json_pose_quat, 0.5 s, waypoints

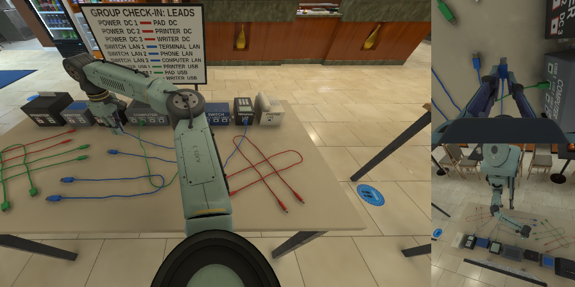R 726 403 874, 1 3 -100, 99 -16 0, 15. Base. Head 0 46. Camera 237 0 1294, 70 0 -72, 0 -100 0
{"arm": {"position": [0.726, 0.403, 0.874], "rotation": [0.008, -0.763, -0.647, -0.013], "gripper": 0.015}, "base": [0.000, 0.000, 0.000], "head": [-0.001, 0.801]}

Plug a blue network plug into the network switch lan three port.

{"arm": {"position": [0.723, 0.318, 0.977], "rotation": [0.007, -0.839, -0.543, -0.014], "gripper": 0.000}, "head": [0.001, 0.801]}
